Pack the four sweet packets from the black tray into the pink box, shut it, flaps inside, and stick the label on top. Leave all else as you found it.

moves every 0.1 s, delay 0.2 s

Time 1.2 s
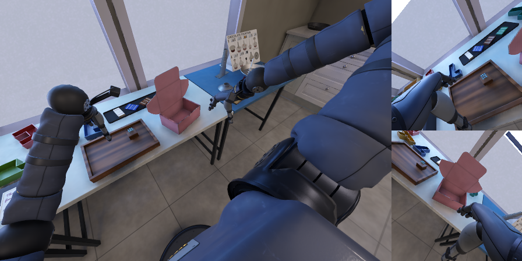C547 R527595365500600500432500574096t515488623i521606624m504606625r487607622l472604602e589493310 L412591337500600500568500426096t515512623i521394624m504394625r487393622l472396602e412586252 E458548

hold
R500498500 L500498500
R500495500e500495500 L500495500e500495500
R500490499e502491501 L500490500e500489500
R500484499e502486501 L500485499e500484499
R501480500e500480500 L500480499e500481500
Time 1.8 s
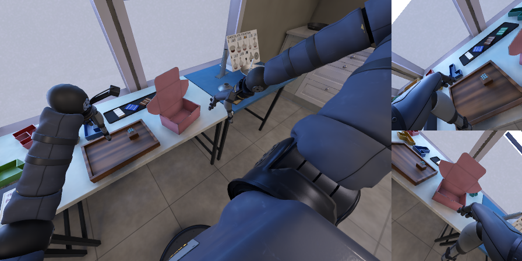C548 R527595365500600500432500574096t515488623i521606624m504606625r487607622l472604602e589492310 L412591337500600500568500426096t515512623i521394624m504394625r487393622l472396602e412585252 E458548

R500476500e494473498 L500476500e500478501
R500473500e486466497 L500473500e500476502
R499476500e492471498 L500476500e500478501
R499479500e498478500 L500479499e500480500
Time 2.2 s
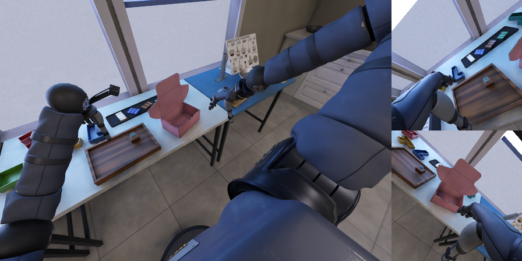C547 R527593365500600500432500574096t515488623i521606624m504606625r487607622l472604602e586489309 L412590337500600500568500426096t515512623i521394624m504394625r487393622l472396602e411585253 E458548

R500480500e499479500 L500480500e500480500
R501481500e501481500 L500481500e500480499
R500480500e500480500 L500480500e500480500
R500480499e501481500 L500481499e500481500
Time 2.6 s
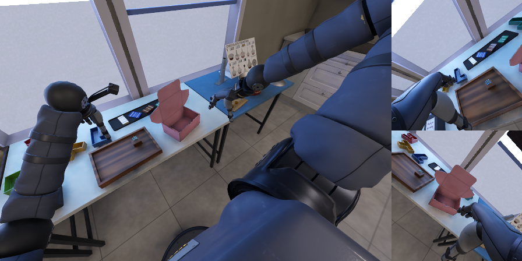C547 R527593365500600500432500574096t515488623i521606624m504606625r487607622l472604602e585489309 L412589337500600500568500426096t515512623i521394624m504394625r487393622l472396602e411585253 E458548

R500481499e503483500 L500481500e500481500
R500482500e503483501 L500482500e500481499
R500480500e500480501 L500480500e500480500
R500479500e498478500 L500479500e500479500
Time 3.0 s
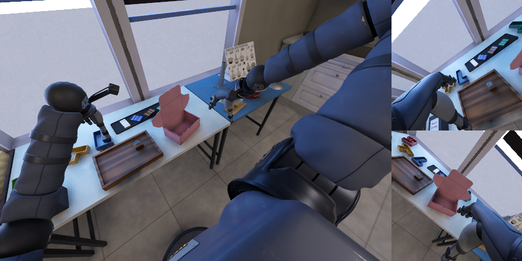C547 R527593365500600500432500574096t515488623i521606624m504606625r487607622l472604602e586490309 L412590337500600500568500426096t515512623i521394624m504394625r487393622l472396602e412586253 E458548

R500479500e498477499 L500479499e500479500
R500479500e499479500 L500479499e500480500
R500479500e501480500 L500480500e500480500
R500479500e501480500 L500480500e500480500
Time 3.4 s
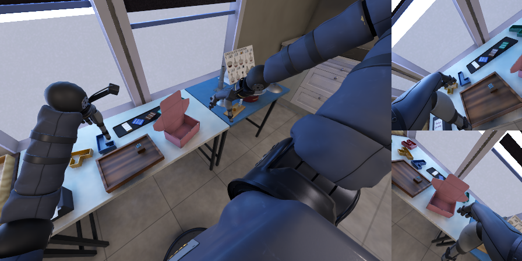C547 R527593365500600500432500574096t515488623i521606624m504606625r487607622l472604602e585489309 L412589337500600500568500426096t515512623i521394624m504394625r487393622l472396602e412585253 E458548

R500480500e501480500 L500480500e500480500
R500480500e500480500 L500480500e500480500
R500480499e500480500 L500480500e500480500
R500481499e504483501 L500481499e500481499
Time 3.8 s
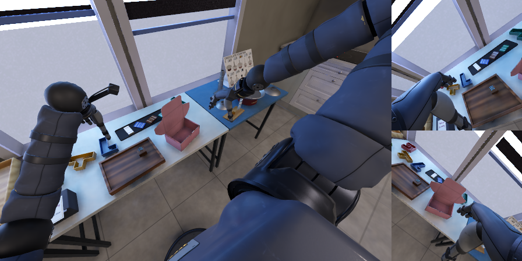C547 R527593365500600500432500574096t515488623i521606624m504606625r487607622l472604602e586489309 L412590337500600500568500426096t515512623i521394624m504394625r487393622l472396602e412585253 E458548

R500485500e512492503 L500485499e500483498
R500490500e512496503 L500490500e500487498
R501495500e505498502 L500495501
Re500499500
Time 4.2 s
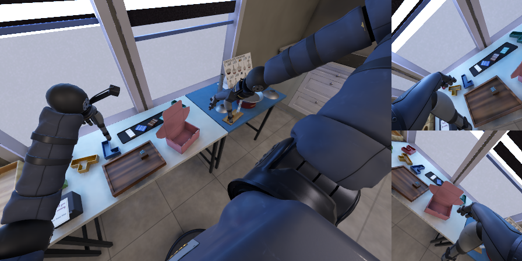C547 R527595365500600500432500574096t515488623i521606624m504606625r487607622l472604602e589493310 L412591337500600500568500426096t515512623i521394624m504394625r487393622l472396602e412586253 E458548

hold
L499499499
hold
hold
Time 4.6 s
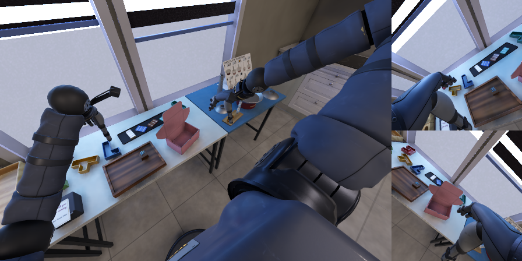C547 R527595365500600500432500574096t515488623i521606624m504606625r487607622l472604602e590493310 L412592337500600500568500426096t515512623i521394624m504394625r487393622l472396602e412586252 E458548

Le493494498
Le483485496
L499499500e477478494
Le478476494
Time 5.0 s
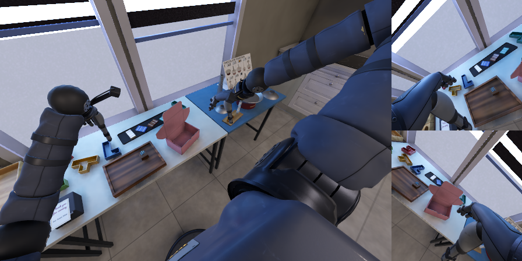C547 R527595365500600500432500574096t515488623i521606624m504606625r487607622l472604602e589493310 L412591337500600500568500426096t515512623i521394624m504394625r487393622l472396602e408583251 E458548

Le479474494
Le481474494
Le488482496
hold
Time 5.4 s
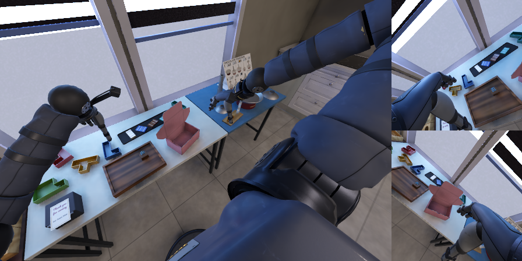C547 R527595365500600500432500574096t515488623i521606624m504606625r487607622l472604602e589493310 L412591337500600500568500426096t515512623i521394624m504394625r487393622l472396602e399572249 E458548

hold
hold
hold
B502500496
B506500489
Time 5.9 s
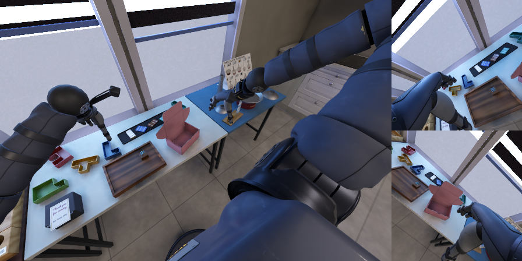C547 R527595365500600500432500574096t515488623i521606624m504606625r487607622l472604602e589493310 L412591337500600500568500426096t515512623i521394624m504394625r487393622l472396602e398570248 E458548

B511500479
L500501502 B516500470
B521499461
R500501502 L500501503 B525499453
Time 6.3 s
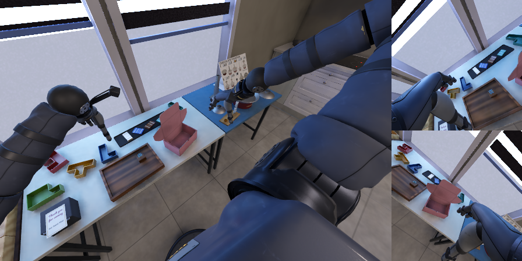C547 R527595365500600500432500574096t515488623i521606624m504606625r487607622l472604602e589493311 L412591337500600500568500426096t515512623i521394624m504394625r487393622l472396602e398570249 E458548

B528499447
L501500501 B532498442
R501500500 B535498435
L501500501 B538498430
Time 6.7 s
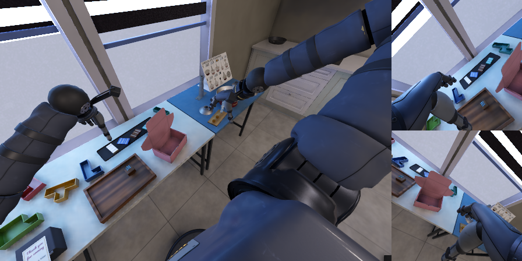C547 R527595365500600500432500574096t515488623i521606624m504606625r487607622l472604602e589493310 L412591337500600500568500426096t515512623i521394624m504394625r487393622l472396602e399570249 E458548

B540497426
B542497422
B543497421
R502500500 B544497420
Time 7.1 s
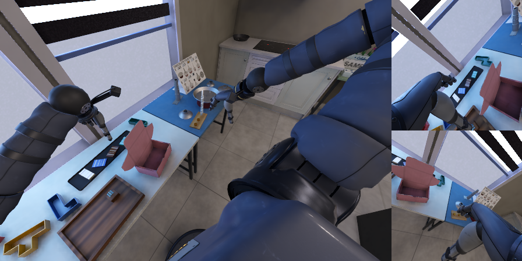C547 R528595365500600500432500574096t515488623i521606624m504606625r487607622l472604602e589493310 L412591337500600500568500426096t515512623i521394624m504394625r487393622l472396602e399570249 E458548

B544496418
B543496419
B542496422
B541497426
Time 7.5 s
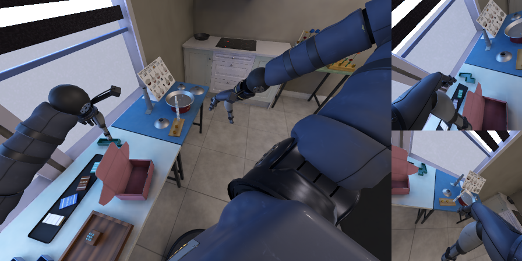C547 R528595365500600500432500574096t515488623i521606624m504606625r487607622l472604602e589492310 L412591337500600500568500426096t515512623i521394624m504394625r487393622l472396602e399570249 E458548

B539497430
B537497433
R500499499 B534497438
R500499499 B531498445
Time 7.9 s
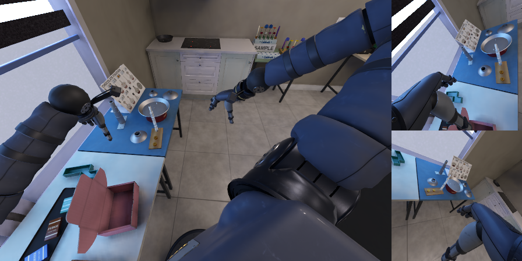C548 R528595365500600500432500574096t515488623i521606624m504606625r487607622l472604602e589492309 L412591337500600500568500426096t515512623i521394624m504394625r487393622l472396602e399570249 E458548

B527498453
L500499498 B522498459
B518499467
R500499498 B514499475
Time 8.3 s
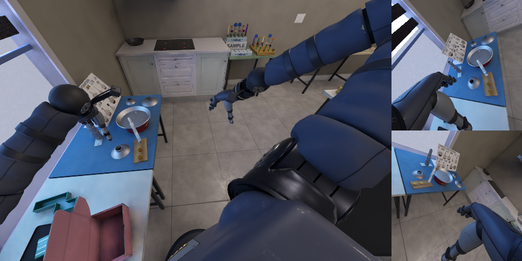C548 R528595364500600500432500574096t515488623i521606624m504606625r487607622l472604602e589492309 L412592337500600500568500426096t515512623i521394624m504394625r487393622l472396602e399570248 E458548

B509499482
R499500499 L499500498 B504499490
hold
R500499498
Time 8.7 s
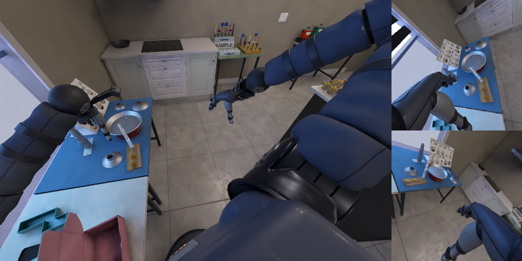C548 R527595364500600500432500574096t515488623i521606624m504606625r487607622l472604602e590493309 L412592337500600500568500426096t515512623i521394624m504394625r487393622l472396602e399570248 E458548

hold
hold
hold
hold
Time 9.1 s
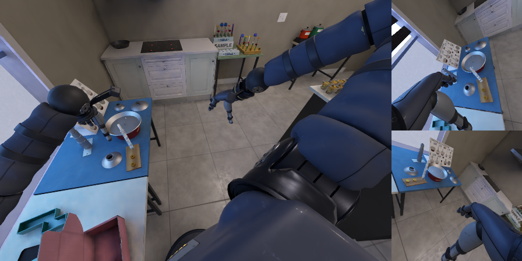C547 R527595365500600500432500574096t515488623i521606624m504606625r487607622l472604602e589493310 L412591337500600500568500426096t515512623i521394624m504394625r487393622l472396602e398570249 E458548

hold
hold
B500500500
E508501
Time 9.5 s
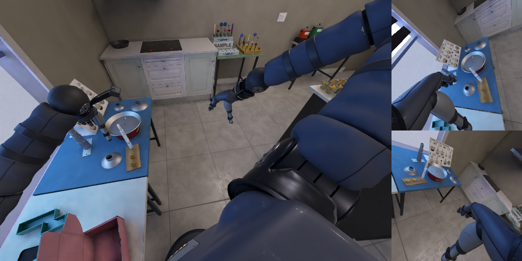C547 R527595364500600500432500574096t515488623i521606624m504606625r487607622l472604602e589493310 L412591337500600500568500426096t515512623i521394624m504394625r487393622l472396602e398570248 E458548

E528505
E556510
E587515
E615519
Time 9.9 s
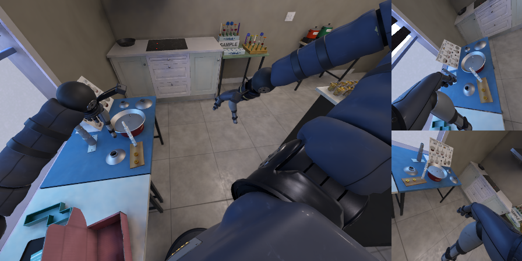C548 R540595362500600500440500580096t515488623i521606624m504606625r487607622l472604602e597493301 L423591346500600500560500420096t515512623i521394624m504394625r487393622l472396602e401570259 E464549

E638523
E654526
E662528
E663528
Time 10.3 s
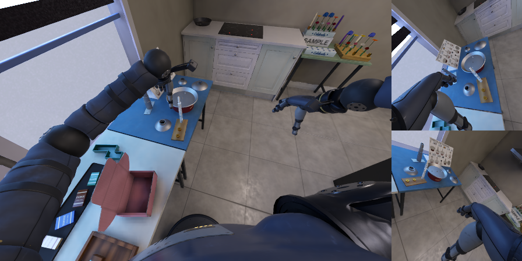C553 R595593332500600500482500598096t515488623i521606624m504606625r487607622l472604602e619491253 L483590370500600500518500402096t515512623i521394624m504394625r487393622l472396602e424568303 E490553

E655526
E640523
E618520
E591515
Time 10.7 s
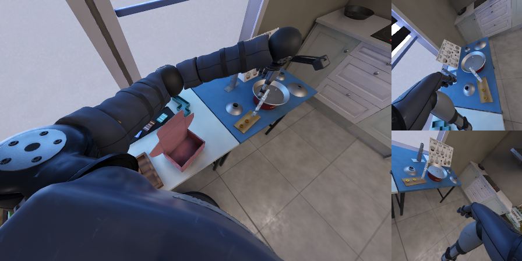C560 R639591241500600500556500583096t515488623i521606624m504606625r487607622l472604602e600489168 L585587347500600500445500417096t515512623i521394624m504394625r487393622l472396602e496566339 E534561

E559510
hold
hold
hold
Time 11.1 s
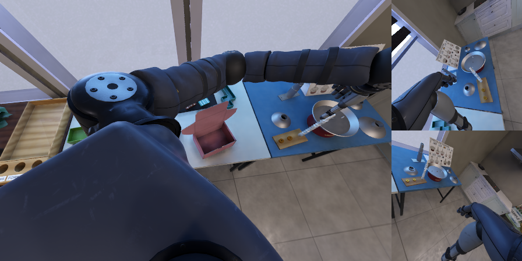C563 R634590199500600500579500561096t515488623i521606624m504606625r487607622l472604602e574488142 L616587316500600500421500439096t515512623i521394624m504394625r487393622l472396602e529565337 E553564

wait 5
Li501500500r500511501l500502501
Li502500500m501500500r500542494l502524507
Li502500500m502500500r502563467l506554496
Lr503551448l507561468
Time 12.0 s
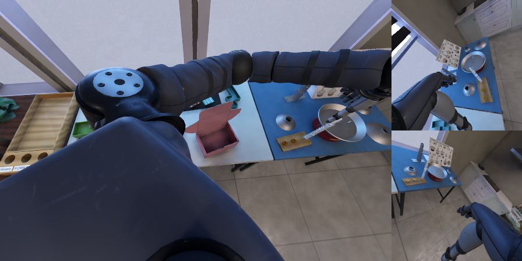C564 R633590197500600500580500560096t515488623i521606624m504606625r487607622l472604602e573488141 L617587315500600500420500440096t515512623i522395624m504394625r487400622l472398603e530565337 E554564

Ll505539455
Ll501511465
Ll500499484
Lt500499500i501502501m500501500r500499495l500499494
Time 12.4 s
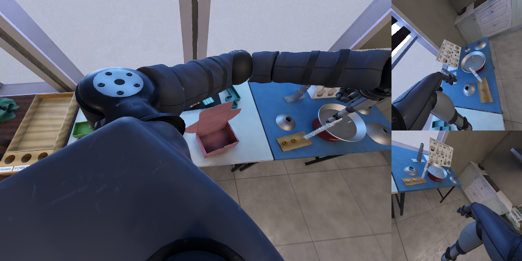C564 R633590197500600500580500560096t515488623i521606624m504606625r487607622l472604602e573488141 L617587315500600500420500440096t515512623i523394624m506394625r490461572l479463570e530565337 E554564

L496502503500499500500t500495501i500506501m500505500
L491506509500496500500
L481512518500493500500t500496501i500502500m501500500
L472518527500490500500t500493502i500501501m500502501r500500499l500500499
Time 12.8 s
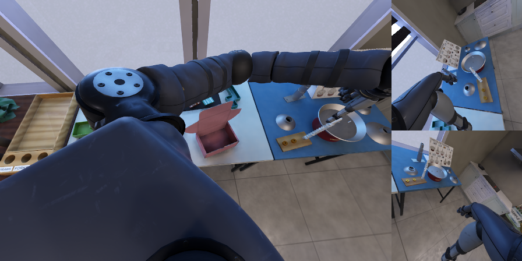C564 R633590197500600500580500560096t515488623i521606624m504606625r487607622l472604602e573488141 L616587316500600500421500439096t515509624i524399626m506397625r490460567l478461560e529566338 E554564

L463524535500486500500t500499500i501500500m500502500
L458528540500483500500i500501500
L455530543500483500500e458516521
L455530543500483500500e455513520
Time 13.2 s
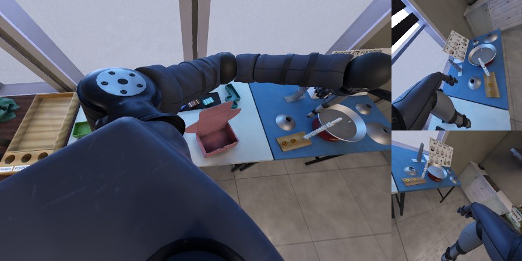C564 R633590197500600500580500560096t515488623i521606624m504606625r487607622l472604602e573488141 L603596328500600500433500426089t515504625i524401626m506399626r490460566l478461559e515575346 E554564

L455529543500483501500e455512516
L456529543500482501500e456511513
L456530542500482500500e456509510
L455530542500483500500e456507508
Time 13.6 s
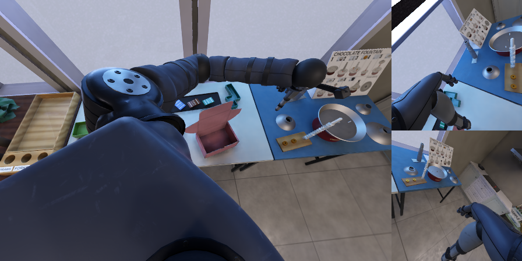C564 R633590197500600500580500560096t515488623i521606624m504606625r487607622l472604602e573488141 L583609347500600500455500411091t515506624i524400626m506400625r490460566l478461559e495580353 E554564

L453530540500483500500e457505506
L452530538500482501500e458503504
L450530536500482500500e459501502
L448531533500482500500e459499500
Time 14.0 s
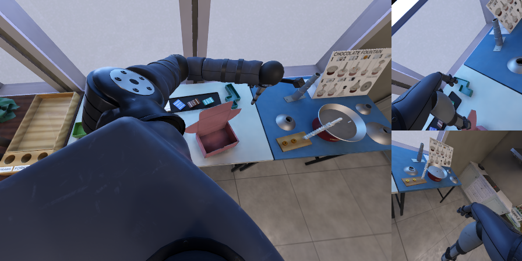C564 R633590197500600500580500560096t515488623i521606624m504606625r487607622l472604602e573488141 L563622364501600500480500402091t515506624i524400626m506400625r490460566l478461559e476582355 E554564

L446531528500482500500e461497499
L445531524500481501500
L443531521500481501500
L442531519500482500500
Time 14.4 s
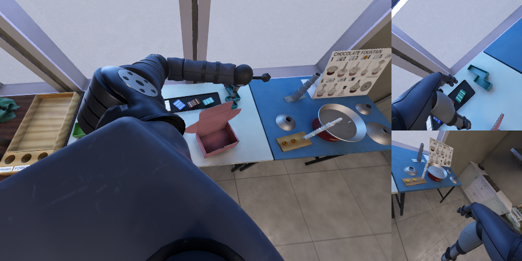C564 R633590197500600500580500560096t515488623i521606624m504606625r487607622l472604602e573488141 L540636378500600500507500400091t515506624i524400626m506400625r490460566l478461559e458581355 E554564

L441531517500482500500
L441531516500482500500
L441530517501482500500
L441530517500482501500e480489497
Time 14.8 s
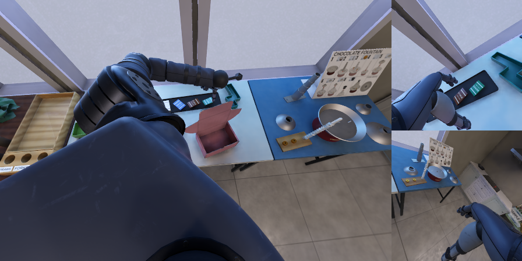C564 R633590197500600500580500560096t515488623i521606624m504606625r487607622l472604602e573488141 L514649385500600499535499406091t515506624i524400626m506400625r490460566l478461559e444578352 E554564

L442531516500481501500e484490497
L442531516500481500500
L447532514500484500500
L456532512500487500500
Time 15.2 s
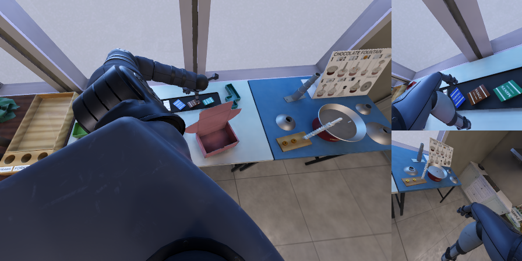C564 R633590197500600500580500560096t515488623i521606624m504606625r487607622l472604602e573488140 L488663392500600500559500420091t515506624i524400626m506400625r490460566l478461559e436574350 E554564

L471530507500491500500
L487525503
L497516501500499501500
hold
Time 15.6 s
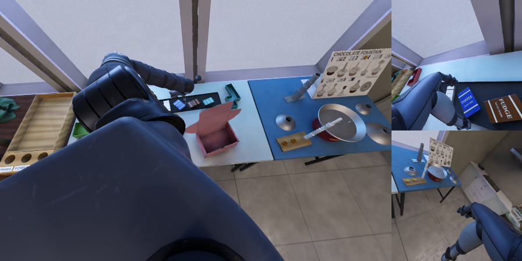C564 R633590197500600500580500560096t515488623i521606624m504606625r487607622l472604602e573489140 L472677397501600500572499431091t515506624i524400626m506400625r490460566l478461559e436579348 E554564

hold
hold
L500501500
L499508500
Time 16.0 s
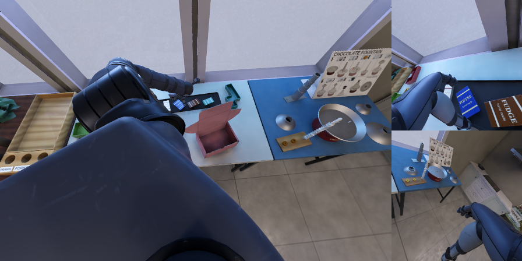C564 R633590197500600500580500560096t515488623i521606624m504606625r487607622l472604602e573489140 L471679397500600500573500431091t515506624i524400626m506400625r490460566l478461559e436580348 E554564

L498515500
L497522500
L498525500
L499521500
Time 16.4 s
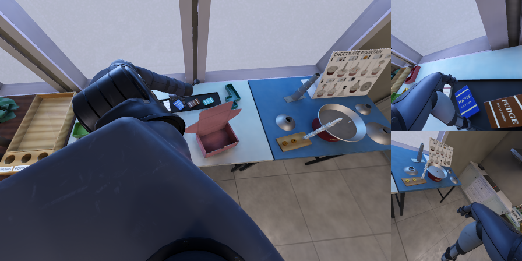C564 R633590197500600500580500560096t515488623i521606624m504606625r487607622l472604602e573489140 L471684397500600500573500431091t515506624i524400626m506400625r490460566l478461559e439584346 E554564

L500514500
L500507500
hold
Lt502498501
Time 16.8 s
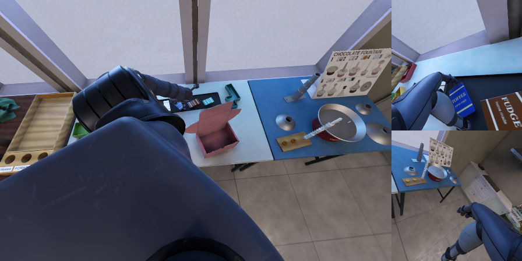C564 R633590197500600500580500560096t515488623i521606624m504606625r487607622l472604602e573489140 L470691398501600499573499431093t514508623i524400626m506400625r490460566l478461559e441588345 E554564

L500506499501500501500t502498501
Lt502497501
L500505497t503493501i500504500m500504500
L501503497t502486501i500511500m500512500
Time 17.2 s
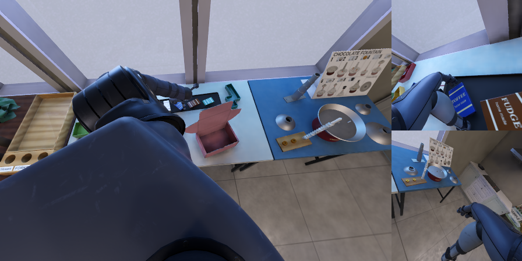C564 R633590197500600500580500560096t515488623i521606624m504606625r487607622l472604602e573489140 L471691398501600499573499431094t513509624i524400626m506400625r490460566l478461559e441588345 E554564

L500501498t502486501i500511500m500512500
Lt501487501i500509500m500505500
Lt500498501i500498500m500499500
L500499500t500493502i500500501m500501500r500500498l501499498
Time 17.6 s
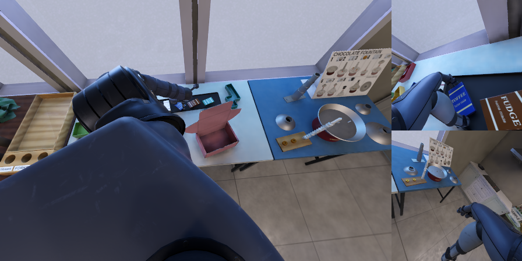C564 R633590197500600500580500560096t515488623i521606624m504606625r487607622l472604602e573488140 L470691397501600499573499431076t515500624i524409625m506409625r490460566l478461559e441588345 E554564

Lt501489502i500502501m500503500r500500497
Lt501490501r500500497l501499497
Li500504500m500505500r500500497
Lr500500497l500500498
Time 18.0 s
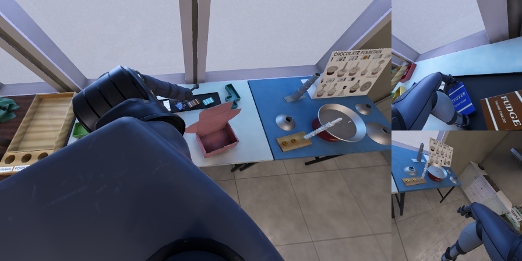C564 R633590197500600500580500560096t515488623i521606624m504606625r487607622l472604602e573488141 L471691397500600500573500431076t515499625i524408626m506408625r490460564l479460558e441588345 E554564

Lt500492500r500500497l500500498
Lt500491500i499504500r500500497l500500498
hold
L500499500t500490500i500505500m500506499r500499497l500499498
